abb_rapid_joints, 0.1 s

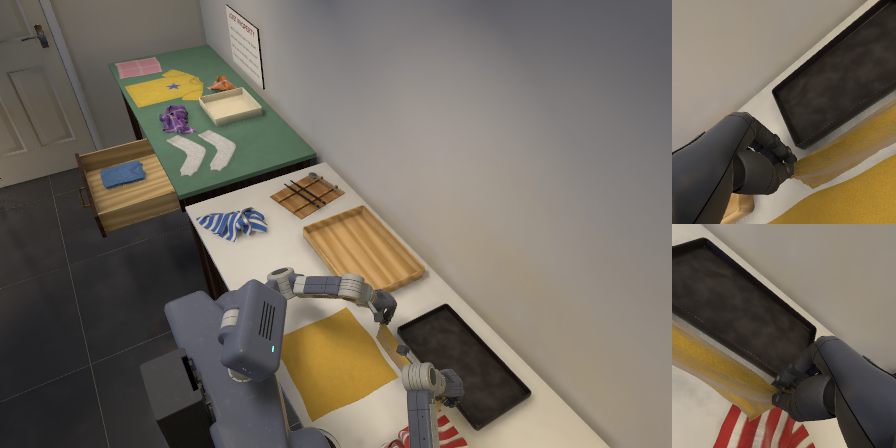R joints 39 71 -68 107 44 -95 53, 515 -142 923, 0 0 -100, 100 0 0, 0, tips 14 40 125, 22 51 126, 4 50 126, -13 47 122, -27 49 109. L joints 38 68 -64 107 43 -98 50, 515 143 930, 0 0 -100, -100 0 0, 0, tips 15 -47 123, 22 -56 127, 5 -48 124, -12 -47 122, -27 -49 109. Torso joints 485. Base. Camera -77 -592 2159, 37 65 -66, 87 -49 0
T_ROB_R: MoveAbsJ [39.0,70.6,-68.3,107.4,44.1,-94.8,52.7], vmax, fine, tool0;
T_ROB_R: g_MoveTo 0.0;
T_ROB_R: Set_thumb [14.0,39.8,124.8];
T_ROB_R: Set_index [22.0,51.3,126.0];
T_ROB_R: Set_middle [3.7,49.9,125.7];
T_ROB_R: Set_ring [-12.8,47.0,121.7];
T_ROB_R: Set_little [-27.3,48.6,109.3];
T_ROB_L: MoveAbsJ [38.0,68.2,-64.3,107.3,42.7,-97.6,49.5], vmax, fine, tool0;
T_ROB_L: g_MoveTo 0.0;
T_ROB_L: Set_thumb [14.7,-46.6,123.0];
T_ROB_L: Set_index [22.2,-55.9,127.1];
T_ROB_L: Set_middle [5.2,-47.7,123.8];
T_ROB_L: Set_ring [-12.2,-47.2,121.9];
T_ROB_L: Set_little [-27.2,-49.1,108.7];
Set_torso [484.8];
Set_base [0.0,0.0,0.0];

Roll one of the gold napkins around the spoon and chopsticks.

T_ROB_R: MoveAbsJ [38.9,70.7,-68.3,107.4,44.1,-94.9,52.9], vmax, fine, tool0;
T_ROB_R: Set_thumb [19.7,76.2,105.6];
T_ROB_R: Set_index [18.7,29.4,115.3];
T_ROB_R: Set_middle [4.9,39.6,120.2];
T_ROB_R: Set_ring [-12.7,47.7,121.7];
T_ROB_R: Set_little [-27.1,49.4,109.3];
T_ROB_L: MoveAbsJ [38.1,68.2,-64.2,107.4,42.7,-97.6,49.5], vmax, fine, tool0;
T_ROB_L: Set_thumb [19.9,-77.3,105.6];
T_ROB_L: Set_index [19.0,-30.4,115.6];
T_ROB_L: Set_middle [5.0,-41.7,120.5];
T_ROB_L: Set_ring [-12.2,-47.1,121.9];
T_ROB_L: Set_little [-27.1,-49.1,108.8];
Set_base [11.2,-30.0,0.0];
